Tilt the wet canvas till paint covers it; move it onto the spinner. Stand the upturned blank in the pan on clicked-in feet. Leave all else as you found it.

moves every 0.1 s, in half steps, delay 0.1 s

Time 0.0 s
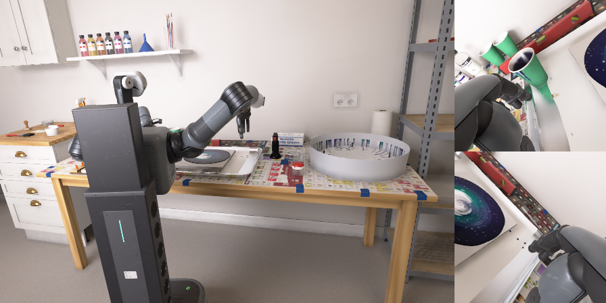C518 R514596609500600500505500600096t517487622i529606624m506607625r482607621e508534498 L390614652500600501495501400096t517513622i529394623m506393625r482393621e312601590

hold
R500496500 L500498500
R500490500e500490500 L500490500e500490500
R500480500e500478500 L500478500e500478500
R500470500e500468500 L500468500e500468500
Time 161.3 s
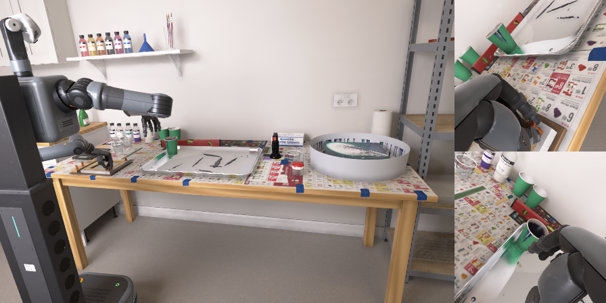C518 R385596643498600500516500599096t517487622i529604624m506607625r482607621e430544542 L320640631506599508429510430000t517459621i525438626m506457620r486457556e227595559

L498494499
L499492502
hold
L498496499t508458472i497537482m500512491
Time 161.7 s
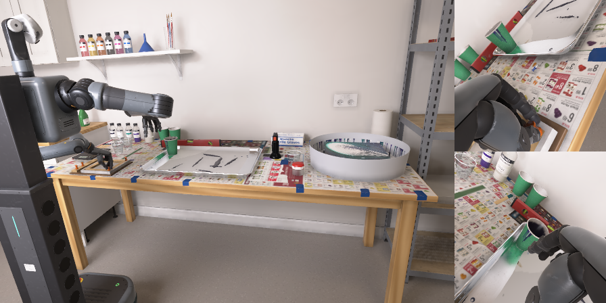C518 R385596644498600500516501599096t517487622i529604624m506607625r482607621e430544542 L320639631505600507429508430000t517458621i525437627m506460619r486457556e227595560

Lt506463478i497533485m500509494r500500499
Lt505468483i497531487m500507496
Lt503476489i498522492m500505497
Lt501493497i499507498m500502498r500500501
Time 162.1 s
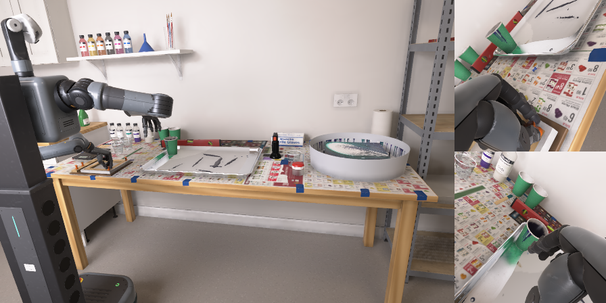C518 R385596644498600500516500599096t517487622i529604624m506607625r482607621e430544542 L320639631504600507429508430000t517458622i525437627m506460619r486457556e227595560

L500500500t500500499i500499500m500499499r500500501
Lt500501499m500498499
Lt499501500i500499500m500498500
Lt499502500i500499499m500498500
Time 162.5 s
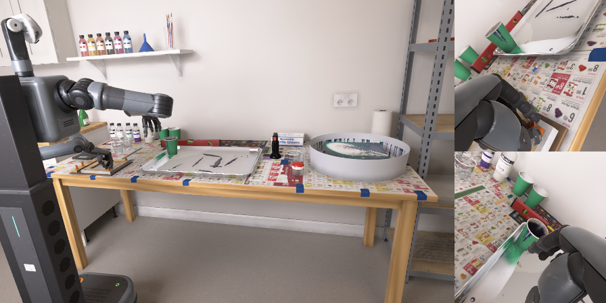C518 R385596644498600500516500599096t517487622i529604624m506607625r482607621e430544542 L320639631504600507429508430000t518460622i525434627m506459619r486457556e227595560

Lt498506500i500497498m500490502r500501502
Lt498513501i501494497m500480504r500501505
Lt498514502i501494497m500479505r500501505
Lm500478505r500501505
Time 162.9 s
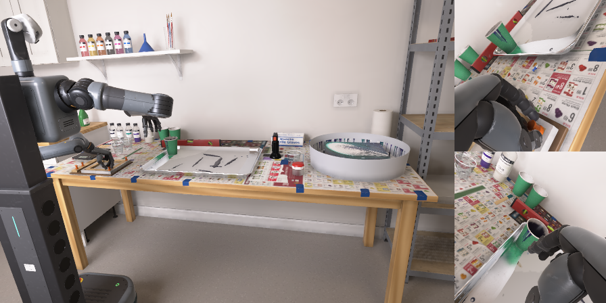C518 R385596644498600500516500599096t517487622i529604624m506607625r482607621e430544542 L320639631504600507429508430008t517465622i526430626m506451619r487458558e227595560

Li500501499m500482504r500501505
Lt500502500i500502499m500487502r500501504
Li500504501m500499501r500501503
Lm500504499
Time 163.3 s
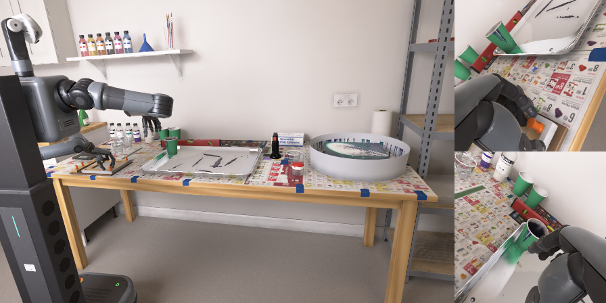C518 R385596644498600500516501599096t517487622i529604624m506607625r482607621e430544542 L320639631504600507429508430031t516474623i526428623m506427625r487459565e227595560

Li500503501m500505499
L500502500i500503500
Li500502500m500501500
hold
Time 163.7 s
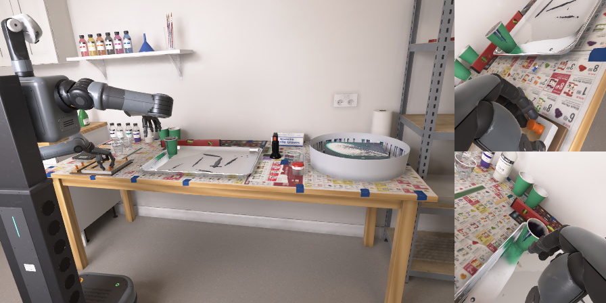C518 R385596644498600500516500599096t517487622i529604624m506607625r482607621e430544542 L320639631504600507429508430028t516475623i526431624m506430624r487460566e227595560

hold
L504500498
L507500498
Li500499500
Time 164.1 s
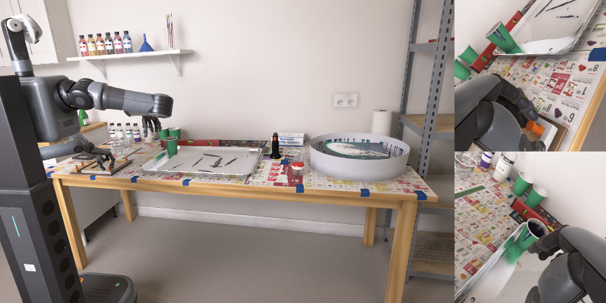C518 R385596644498600500516500599096t517487622i529604624m506607625r482607621e430544542 L320639631504600507429508430027t516475623i525432624m506431624r487460566e228595560

hold
L500500500
hold
hold
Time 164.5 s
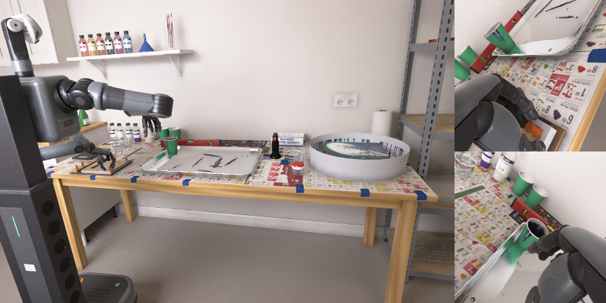C518 R385596644498600500516500599096t517487622i529604624m506607625r482607621e430544542 L321639631504600507429508430027t516475623i526431625m506431624r487460566e228595560

Lt500496500i500504500m500505500
hold
Li500505500m500505500
Lt500497500i500505500m500505500
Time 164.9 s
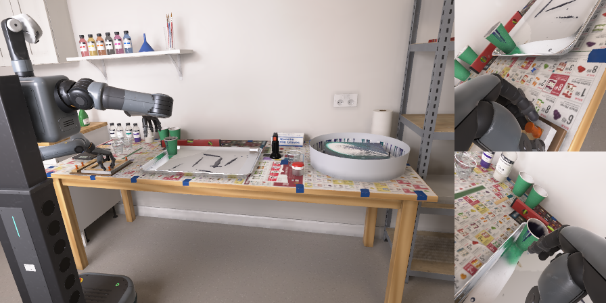C518 R385596644498600500516500599096t517487622i529604624m506607625r482607621e430544542 L321639631504600507429508430022t516472623i525434625m506434624r487460566e228595560

Lt500497500i500505500m500499500
Lt500497500i500505500m500498500
Lt500497500i500501500
Lt500497500i500499500
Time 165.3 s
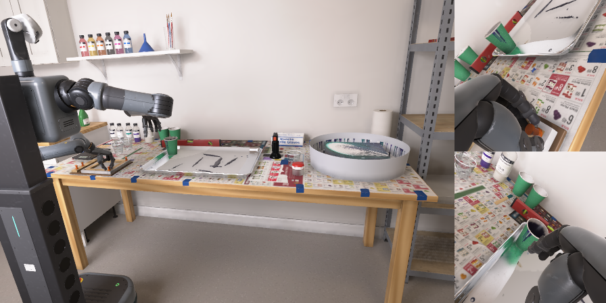C518 R385596644498600500516500599096t517487622i529604624m506607625r482607621e430544542 L321639631504600507429508430015t517469623i525439625m506435624r487460566e228595560

Lt500497500
Lt500497500
Lt500497500
Lt500497500
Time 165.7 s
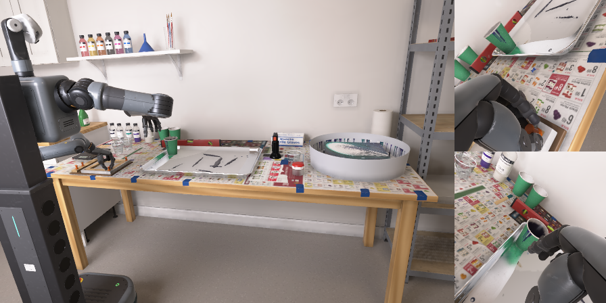C518 R385596644498600500516500599096t517487622i529604624m506607625r482607621e430544542 L321639631504600507429508430013t517465623i525438625m506435625r487460566e228595560

Lt500497500
Lt500497500
Lt500497500
Lt502487495i499508497m500507497r500500499
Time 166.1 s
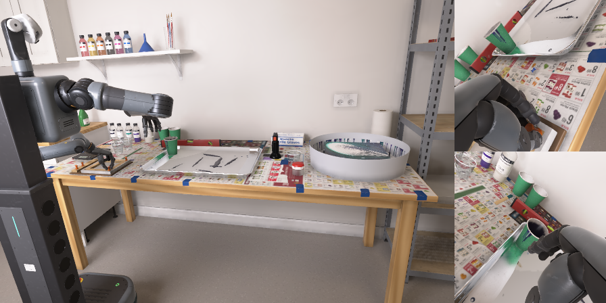C518 R385596644498600500516500599096t517487622i529604624m506607625r482607621e430544542 L321639631504600507429508430010t517462623i525438625m506435625r487460566e228595560

Lt503477490i499514495m500512495r500500497
Lt503476488i499515495m500513495
Lt504472486i499516494m500515494r500500497
Lt505468482i499518492m500517492r500500497
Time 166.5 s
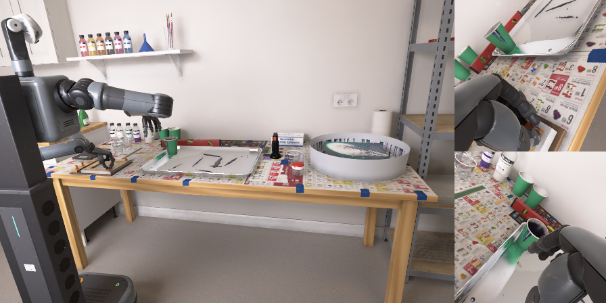C518 R385596644498600500516500599096t517487622i529604624m506607625r482607621e430544542 L321639631504600507429508430004t517459622i525440624m506436624r487460564e228595560

Li499517493r500500497
Lt506468482i499517493m500518492r500500497
Lr500500497
L500504500
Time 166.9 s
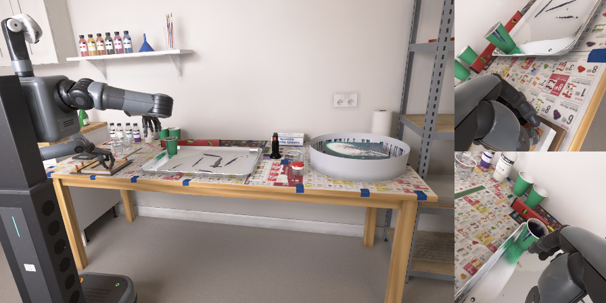C518 R385596644498600500516500599096t517487622i529604624m506607625r482607621e430544542 L321639631504600507429508430002t516458622i524442623m506436624r487460560e228595560

L500514500
L500522500i499516493m500519491r500499499
L498530499t508464478i499518492m500521490
L498532499t509461474i498520490m500523488r500499499
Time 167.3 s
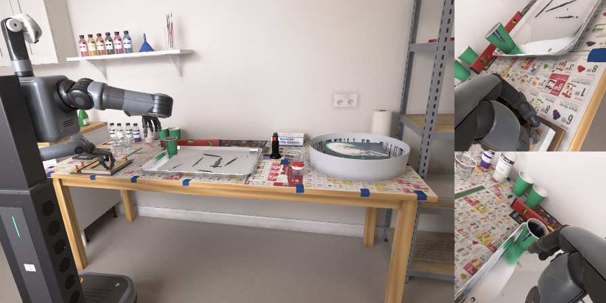C518 R385596644498600500516500599096t517487622i529604624m506607625r482607621e430544542 L321640631505600508429509430002t516458622i524443624m506436624r487460558e228595560

Lt509457469i498523489m500524488r500499499
L498520499r500499499
L497502500r500499499
L499494502i498522488m500525487r500499499
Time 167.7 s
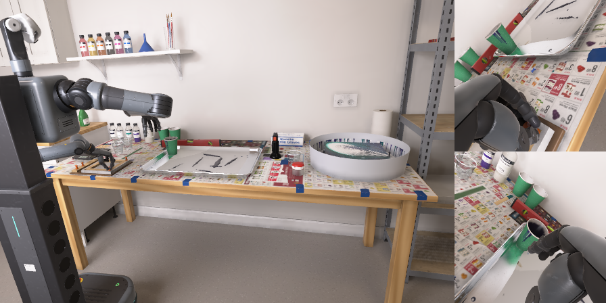C518 R385596643498600500516500599096t517487622i529604624m506607625r482607621e430544542 L321640630505599509429510430001t515457621i524444623m506436624r487458557e228595559

L499494502
hold
hold
Lt511459470i499513493m500528485
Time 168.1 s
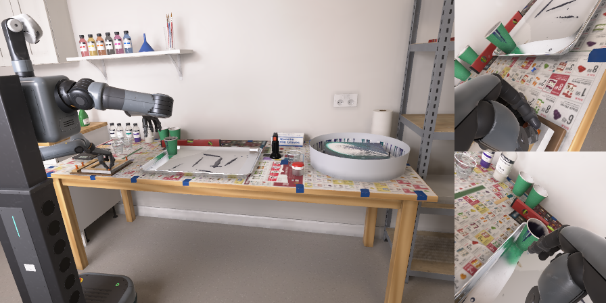C518 R385596644498600500516501599096t517487622i529604624m506607625r482607621e430544542 L321639631504600507429508430000t514456621i524450621m506434624r486457556e228595560

Lt510464477i499510495m500524488
Lt505481492i500505498m500512496
Lt501500500i500500499m500501500
Lt500501500i500499500m500499500
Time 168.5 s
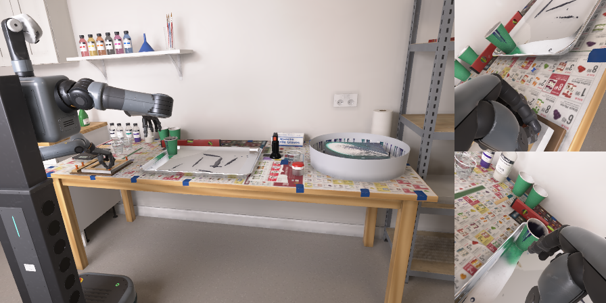C518 R385596644498600500516500599096t517487622i529604624m506607625r482607621e430544542 L321639631504600507429508430000t514457621i524452620m506434624r486457556e228595560

Lt500501499i500498500m500499500
Lt501501499i500497500m500499499
Lt501502499i500496500m500498499
Lt502513501i501485503m500493499r500501504
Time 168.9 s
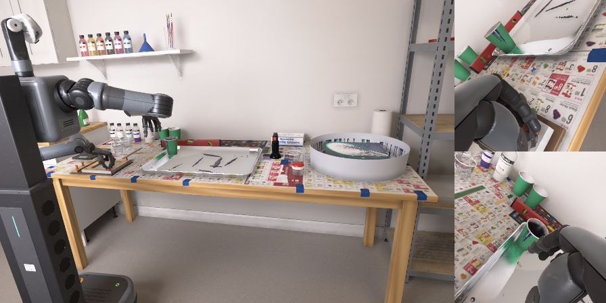C518 R385596644498600500516500599096t517487622i529604624m506607625r482607621e430544542 L321639630504600507429508430002t513459621i524451620m506430625r486457556e228595560

Lt503514503i502480505m500493500r500503506
Lt503512503i502478505m500495500r500502508
Li502481503
Lt501503500i501485501m500503499r500500504
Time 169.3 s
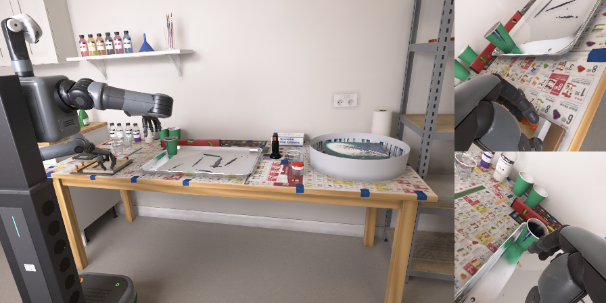C518 R385596644498600500516500599096t517487622i529604624m506607625r482607621e430544542 L321639631504600507429508430029t515472623i525435624m506419625r487460562e228595560

Li500497501m500503500
Li499507500m500503500r500500502
Li499510500m500504500
hold
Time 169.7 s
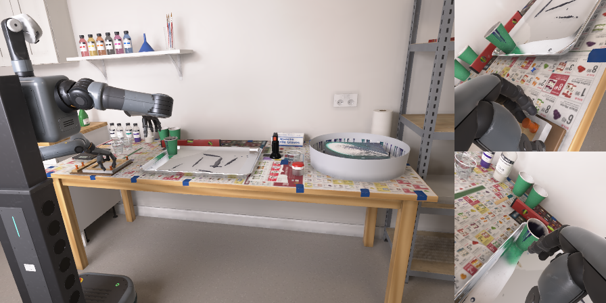C518 R385596644498600500516500599096t517487622i529604624m506607625r482607621e430544542 L321639631504600507429508430035t516474623i526424625m506422625r487460566e228595560

hold
L500492500m500502500
L500482500
L492472504m500501500
